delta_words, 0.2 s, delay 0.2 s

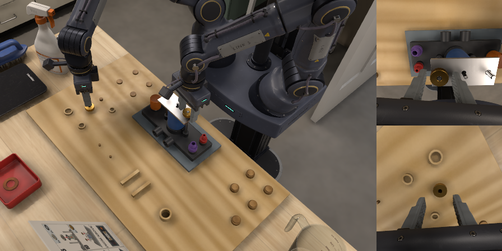R -256 931 777, 0 100 0, -21 0 98, 46. L 55 850 667, 0 100 0, -60 0 80, 42. Base. Camera 1014, 5 81 59, 100 -6 0

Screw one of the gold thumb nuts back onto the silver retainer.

R right 0 tipaway 0 L away 2 tipaway 0 B500500500
